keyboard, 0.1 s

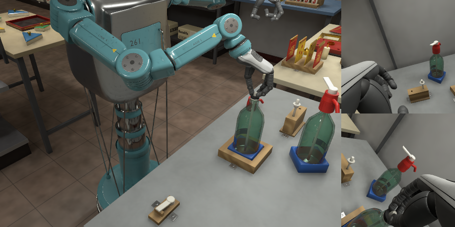R 263 430 762, 3 100 0, 92 -3 -38, 5, tips 14 35 125, 24 54 125, 6 55 125. L 362 313 1104, -18 91 -38, -90 0 44, 24, tips 16 -20 106, 17 -74 107, 6 -44 75. Base. Camera 690, 0 56 83, 100 1 0

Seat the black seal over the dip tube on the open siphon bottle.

R> d2 r10 l1 z2
